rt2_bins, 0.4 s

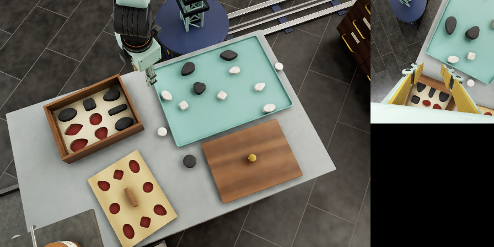R 646 -436 113, -10 -3 -99, 95 30 -11, 64. Camera 1200 -471 1083, -31 10 -94, 35 94 -2

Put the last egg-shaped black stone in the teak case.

0 122 201 128 130 118 141 162
